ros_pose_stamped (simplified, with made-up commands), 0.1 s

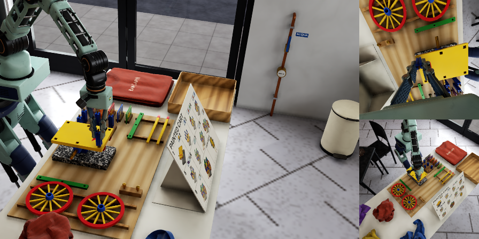R 508 -297 183, 0 -1 -100, -100 1 0, 17. Base. Camera 955 -1403 1070, -12 81 -57, 98 19 7
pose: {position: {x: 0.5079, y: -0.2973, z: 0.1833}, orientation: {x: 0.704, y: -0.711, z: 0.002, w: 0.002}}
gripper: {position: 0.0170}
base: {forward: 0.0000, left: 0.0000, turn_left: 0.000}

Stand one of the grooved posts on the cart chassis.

pose: {position: {x: 0.5079, y: -0.2973, z: 0.1713}, orientation: {x: 0.704, y: -0.711, z: 0.002, w: 0.002}}
gripper: {position: 0.0000}
base: {forward: 0.0000, left: -0.0001, turn_left: 0.000}
